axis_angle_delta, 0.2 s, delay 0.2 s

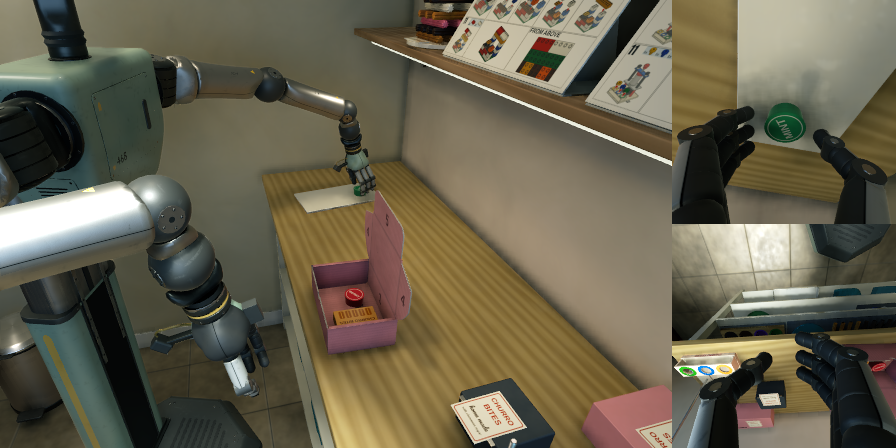R 428 -337 205, 24 9 -97, -34 94 0, 26, tips 0 -23 145, 23 21 147, 0 21 147, -23 21 146. L 571 702 46, 19 14 -97, -59 81 0, 68, tips 0 44 145, 23 -42 147, 0 -42 147, -23 -42 147. Base. Camera 591 -771 730, -7 86 -50, 100 8 0

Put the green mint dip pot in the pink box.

right position: -0.1 0.0 0.0; rotation: 1.00 -0.01 0.10 0.1; gripper: 2.6; thumb: 0.0 0.0 0.0; index: 0.0 -0.1 0.0; middle: 0.0 -0.1 0.0; ring: 0.0 0.0 0.0
left position: 0.0 0.1 -1.2; rotation: -0.05 -0.07 1.00 0.5; gripper: 3.7; thumb: 0.0 -1.5 0.0; index: 0.0 1.8 0.0; middle: 0.0 1.8 0.0; ring: 0.0 1.8 0.0
base: 0.0 0.0 0.0
